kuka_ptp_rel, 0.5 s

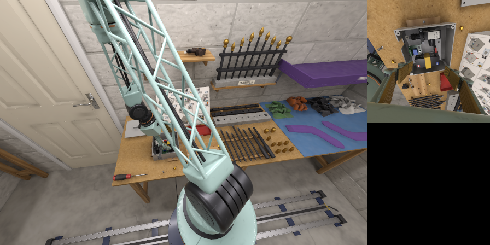R joints 9 40 143 -78 22 -143, 435 -189 940, -18 -35 -92, 56 -80 19, 113. Torso joints 223. Base. Head -51 47. Camera 31 148 1652, 43 -53 -73, -77 -64 0

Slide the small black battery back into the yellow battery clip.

PTP_REL {A1 4.82, A2 0.60, A3 0.12, A4 -5.27, A5 -5.86, A6 -12.74}
SET_base({forward -0.2, left -0.2, turn_left -0.03})
